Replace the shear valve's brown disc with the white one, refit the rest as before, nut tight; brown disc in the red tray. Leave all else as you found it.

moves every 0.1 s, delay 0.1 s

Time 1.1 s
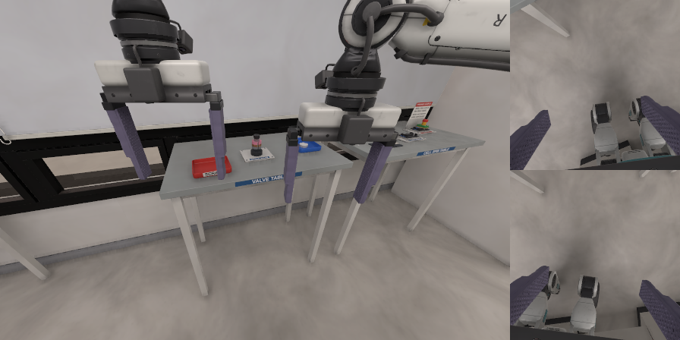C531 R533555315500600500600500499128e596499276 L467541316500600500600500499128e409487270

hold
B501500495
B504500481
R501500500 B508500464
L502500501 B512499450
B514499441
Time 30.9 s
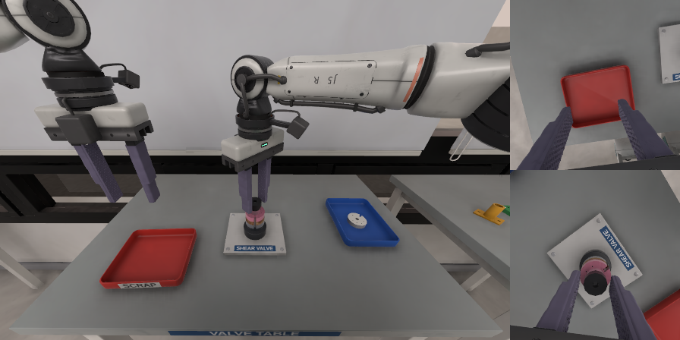C531 R500570328500600500423500436042e564503290 L441555316500600500600500499065e389497263

R500500500500554500500
R500500500500553500500
R500500500500553500500e494487492
R500500500500553500500
R500500500500553500500
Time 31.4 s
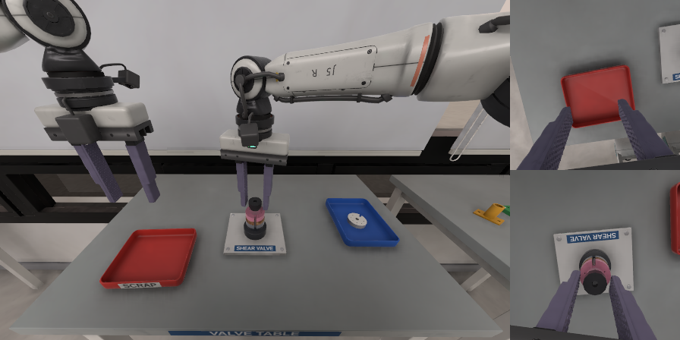C531 R500570328500600500406500534042e562497286 L441555316500600500600500499065e389497263

R500500500500553500500
R500500500501553500500
R500500499501553500500
R500500499500553500500
R500500500500550500500e487490490
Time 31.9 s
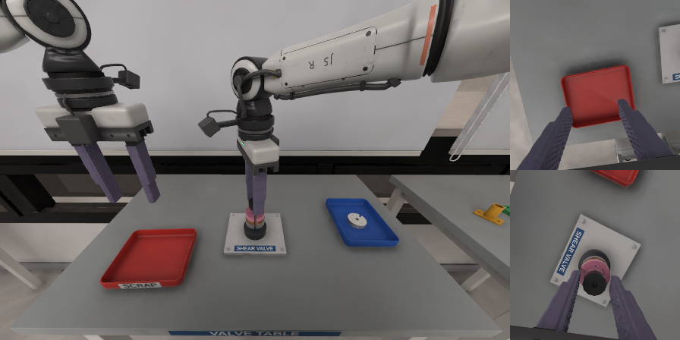C531 R500570328500600501480499598042e558491282 L441555316500600500600500499065e389497263

R500500501500531500500
hold
hold
R500500500500500500460
hold
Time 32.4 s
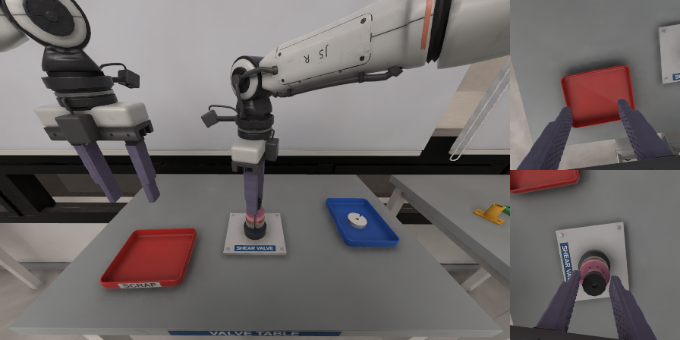C531 R500570328500600501528499596042e555488279 L441555316500600500600500499065e389497263

hold
hold
hold
hold
R500500500500496500500
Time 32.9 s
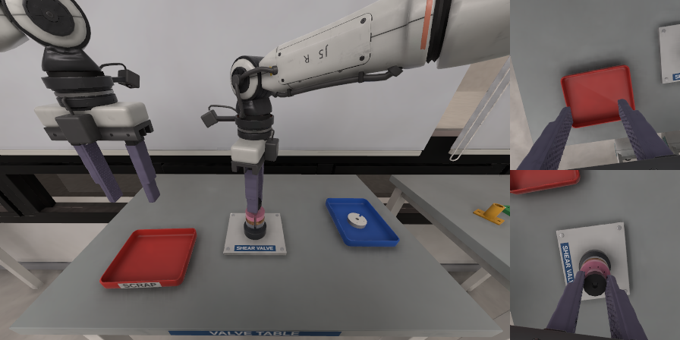C531 R500570328500600500528500596029e555488279 L441555316500600500600500499065e389497263

R500500500500477500500
R500499500500457500500
R500498500500448500500
R500498500500447500500
R500498501500447500500
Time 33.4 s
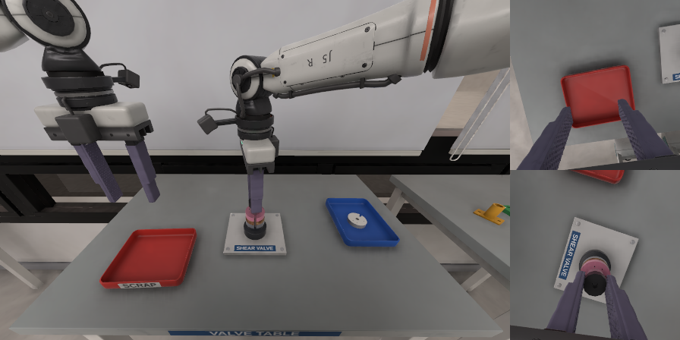C531 R500570328500600501473500596029e558492282 L441555316500600500600500499065e389497262

R500498501500447500500
R500498501500447500500e505509507
R500498501500447500500
R500498501500446500500
R500498501500446499500
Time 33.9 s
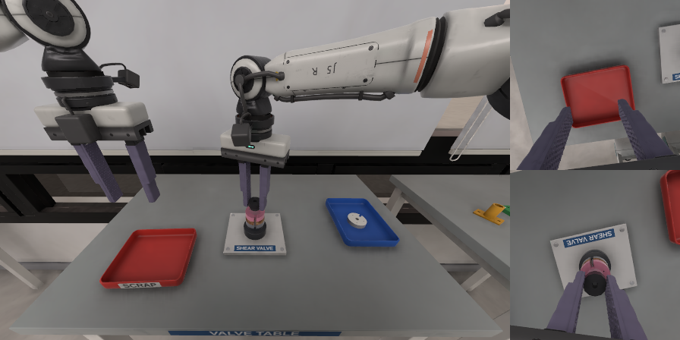C531 R500570328500600501404500527029e563498287 L441555316500600500600500499065e389497263

R500498501500447499500
R500498501500447499500
R500498501500447499500e501507504
R500498501500447499500
R500498501500447499500
